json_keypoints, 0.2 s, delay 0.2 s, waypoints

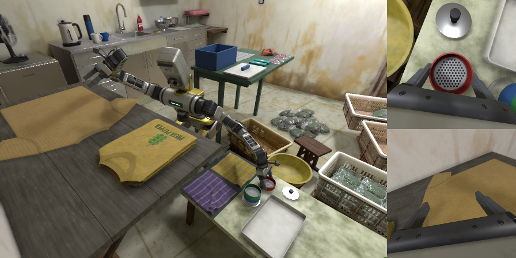R 514 -226 640, 81 -35 -46, -39 -92 1, 110. L 80 671 27, 3 43 -90, 100 -7 0, 90. Base. Camera 1018 773 1003, -68 -47 -56, -56 83 -2
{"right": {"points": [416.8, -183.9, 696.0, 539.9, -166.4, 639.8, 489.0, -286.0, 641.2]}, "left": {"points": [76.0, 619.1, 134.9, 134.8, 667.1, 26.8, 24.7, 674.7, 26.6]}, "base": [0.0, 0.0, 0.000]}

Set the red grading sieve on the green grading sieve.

{"left": {"points": [77.8, 618.3, 189.3, 134.4, 666.5, 81.2, 28.6, 673.8, 81.1]}}
